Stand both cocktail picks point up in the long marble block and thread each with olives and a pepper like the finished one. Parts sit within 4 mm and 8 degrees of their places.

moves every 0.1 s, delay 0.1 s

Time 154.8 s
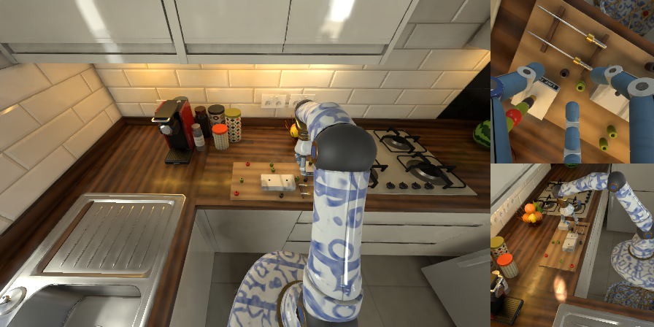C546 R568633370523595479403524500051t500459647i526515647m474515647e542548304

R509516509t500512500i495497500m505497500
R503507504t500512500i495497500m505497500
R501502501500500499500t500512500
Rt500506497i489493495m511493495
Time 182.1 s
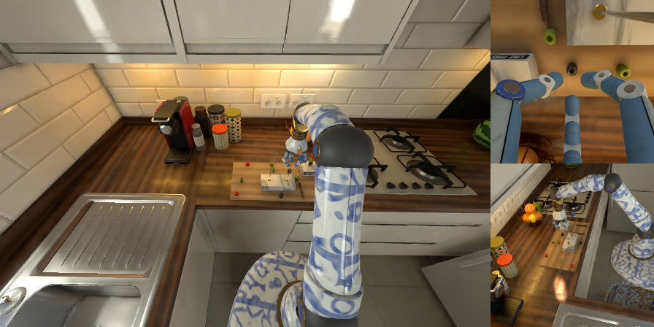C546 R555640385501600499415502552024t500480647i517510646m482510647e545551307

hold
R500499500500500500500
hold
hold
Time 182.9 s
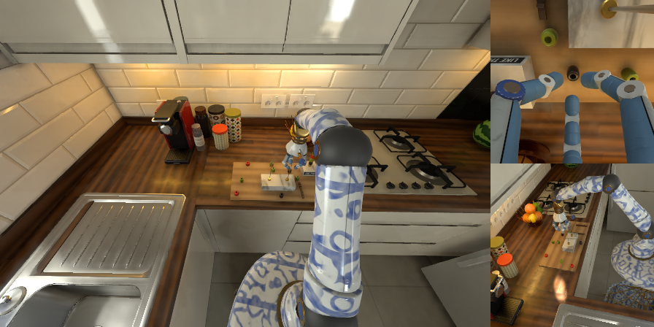C546 R556647385500600499414500551024t500480647i517510646m482510647e546553310

R499520501
R500515500t500503500i498499500m502499500
R501508499t500505500i496498500m504498500
R500503500t500505500m504498500
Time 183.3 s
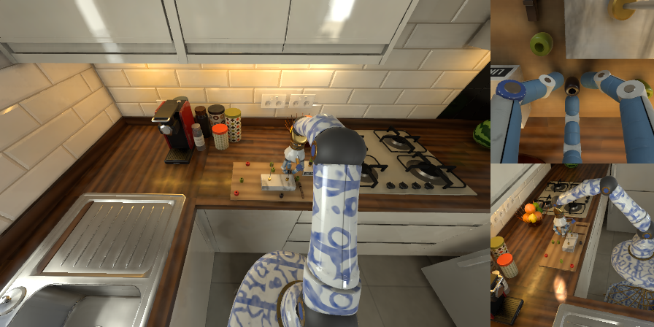C546 R555653385500600499414500551023t500481647i517510646m483510647e546555312

Rt500505500i496498500m504498500
Rt500505500i496497500m504498500
Rt500501500i500499500m505497500
Rt500503498i496498498m504498498
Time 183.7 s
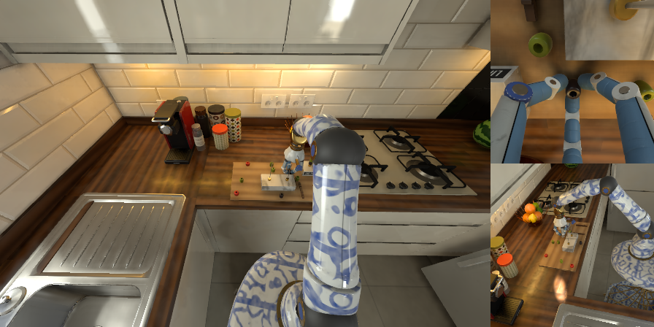C546 R555654386500600499414500551015t500486647i514508647m486508647e546556313

R500499500t500503498i495497497m504497497
R500493500t500504498m503498497
R500485499
R499473496500501500500
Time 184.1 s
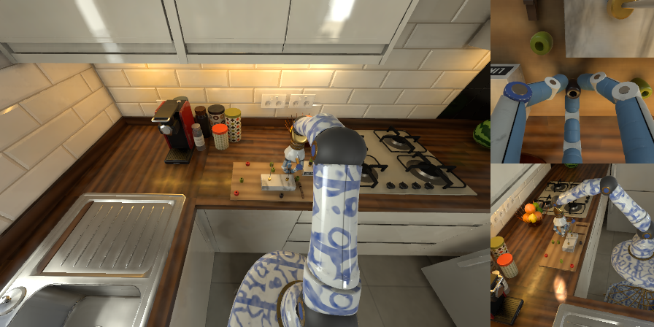C546 R555650385500600499414500551014t500486647i513508647m487507646e546554311

R498464492500502501500
R496458488500503500500
R494455485500504500500
R492455482500505500500
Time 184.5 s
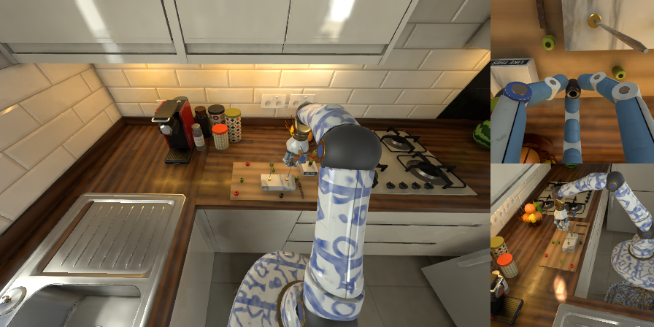C546 R554633381500600500416500555014t500486647i513508647m487507646e545547302

R492457479499505500500
R490463476499505500500
R489470474499504500500
R491482477
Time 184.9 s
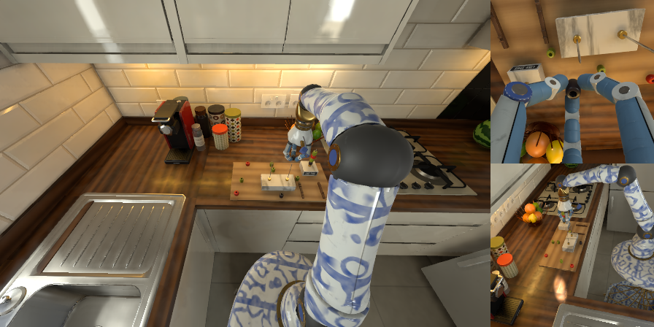C546 R550617372500600500420500560014t500486647i513508647m487507646e544542293

R493493484500501501500
R496498492
hold
R500500501499500500500
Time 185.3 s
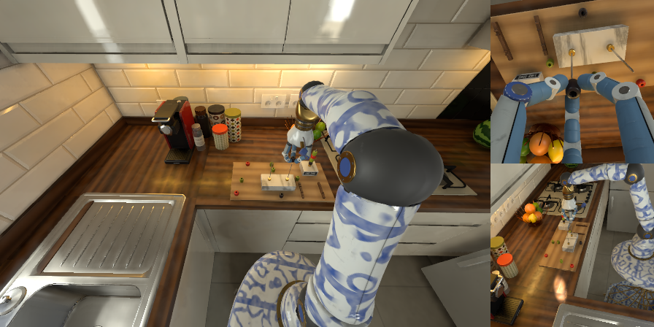C546 R547614366499600500421499562014t500486647i513508647m487507646e543538285

hold
R500500500
R500501499
R501504500
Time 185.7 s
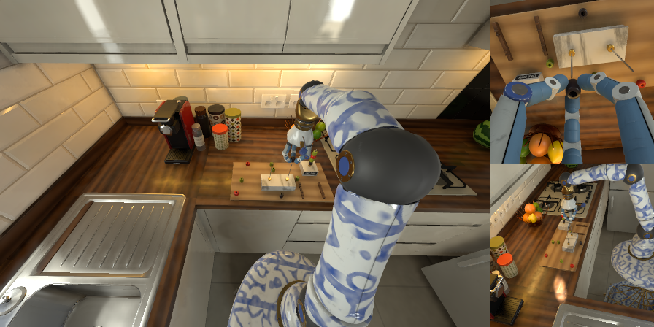C546 R547614366499600499421500562014t500486647i513508647m487507646e543538286

R502509500
R501513500
R500517500
R500526501
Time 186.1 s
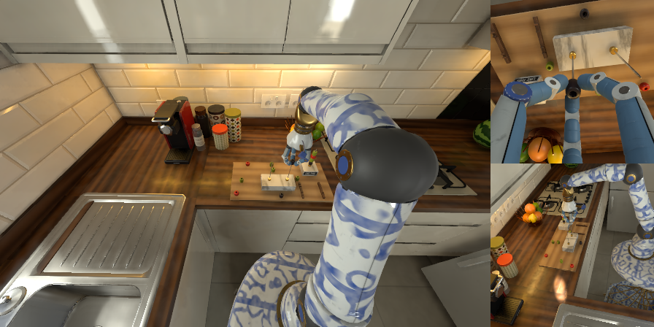C546 R548619366499600499421500562014t500486647i513508647m487507646e543538287

R500536501e496503509
R500540500
R500538500
R500528500m503499499
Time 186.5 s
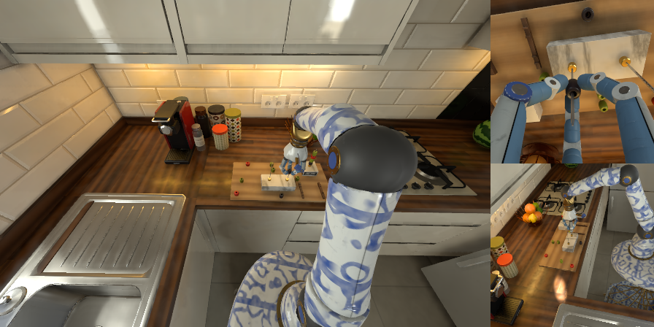C546 R548637366499600499421500562014t500486647i513508647m487507646e542541292

R500518500t500502499i497498498
R500509500t500501500i499499500m501500500
R500503500t500499500i501500500m499500500
Rt500499500i501501500
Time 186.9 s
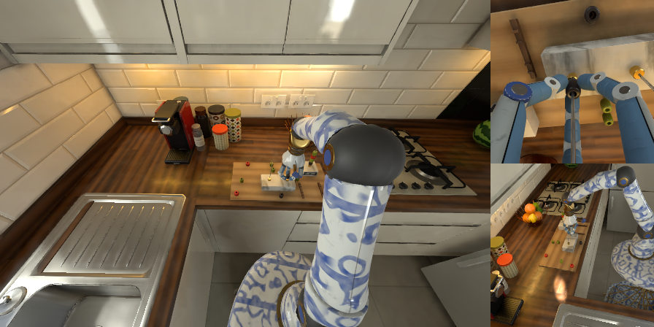C546 R548642366499600499421500562015t500485647i514508647m486508647e542542294

Rt500498500i502501500m498501500
Rt500497500i502501500m498501500
Rt500496500i503502500m497502500
Rt500496500i502501500
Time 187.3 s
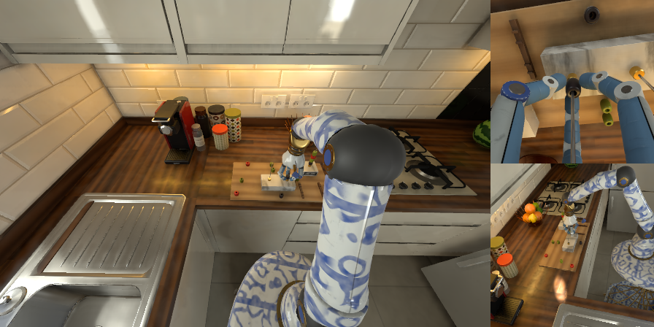C546 R548642366499600499421500562019t500483647i516509647m485509647e542542294

hold
R500498500
R500491500
R500482500500499500500t500499500i501501500m499501500
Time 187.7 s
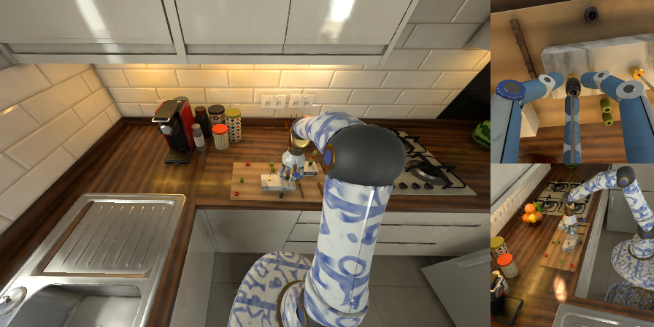C546 R548641366499600499421500562024t500480647i517510647m483510647e542542294

R500469500501493500500
R501458499501486501500
R501454499501483502500
R503457501501482502500
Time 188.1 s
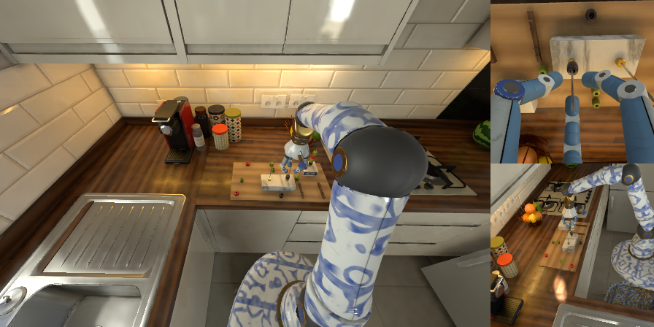C546 R548626366498600500413498550026t500479647i518511647m482510647e543539289

R514469507501481501500
R526483513500481501500
R529503515500481502500
R525519514501481502500
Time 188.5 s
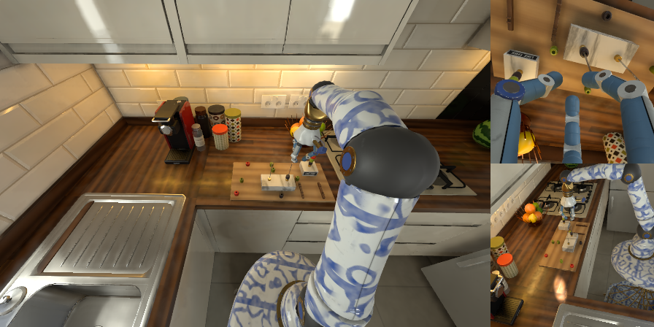C546 R555615370496600501403495523026t500479647i518511647m482511647e546539288

R517528510502481501500
R510534505502481501500
R505539502501481501500
R502540501501482501500
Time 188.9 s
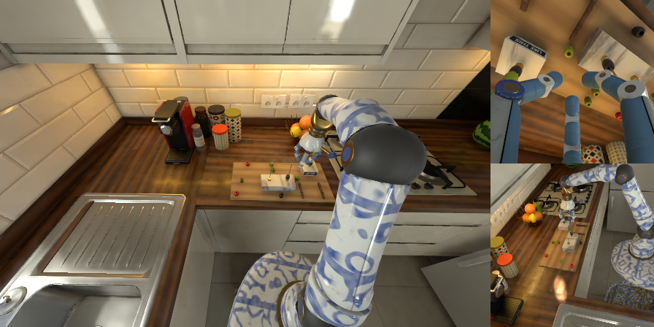C546 R562629374492600501400492494026t500479647i518511647m482511647e551543295

R501533501502487501500
R500522500501491501500
R500510499
R500503500501499500500
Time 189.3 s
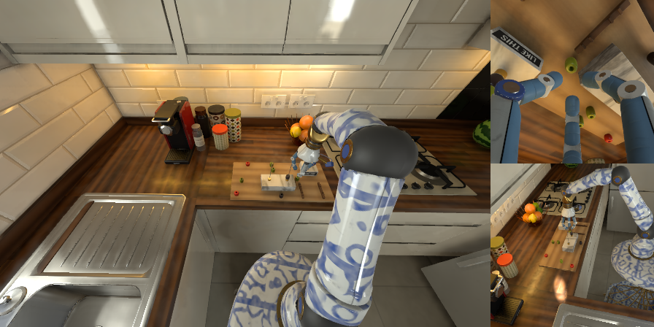C546 R562641374491600500403491475026t500479647i518511647m482511647e553546300

hold
hold
R500505500
R500512500
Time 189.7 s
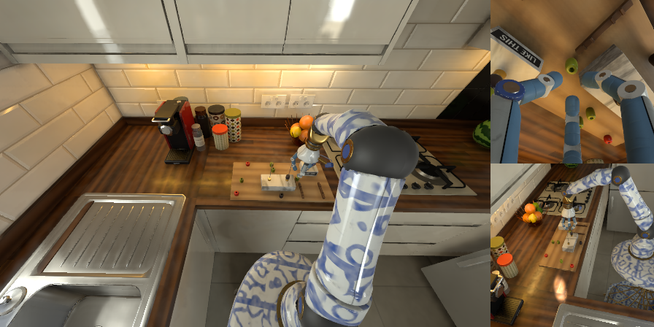C546 R562642374491600501404491475026t500479647i518511647m482511647e553546300

R500519500
R500522500
R500519500
R500514500t500504500i497498500m502499500
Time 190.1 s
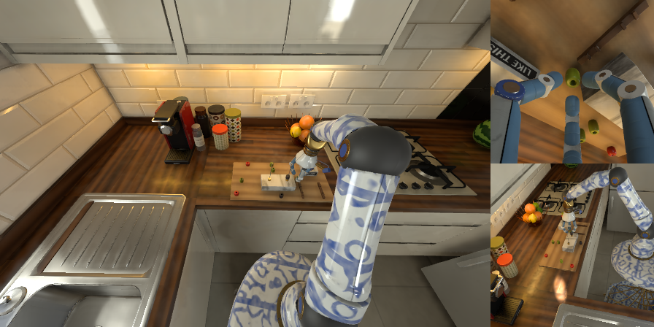C546 R562650374491600501404491475026t500479647i518511647m482511647e554548302

R500508500t500506500i495497500m504497500
R500503500
Rt500506500i495497500m504497500
Rt500501500i499499500m505498500
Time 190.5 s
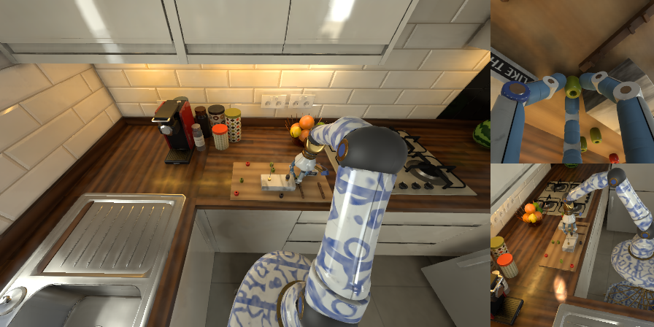C546 R562653374491600501403491475018t500484647i514509647m485508647e555549304

Ri500499499m505498500
Rt500504498i496497498m502499499
R500499499t500507498i493495497m503498498
R500493499
